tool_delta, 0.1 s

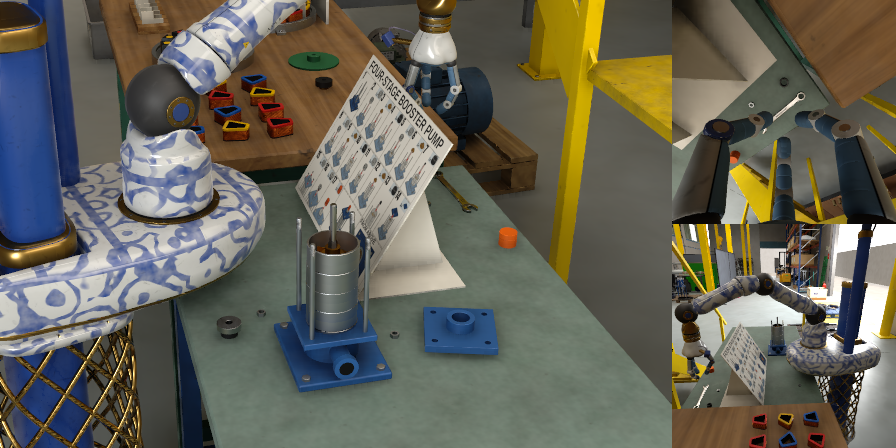R 190 790 1974, -1 100 -1, 82 1 58, 30, tips 0 -23 147, 20 12 146, -20 12 146. Base. Camera 958, 1 47 88, 100 -2 0

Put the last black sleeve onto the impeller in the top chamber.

R505497545499500498501t500500499i500500500m500500500 B500500500
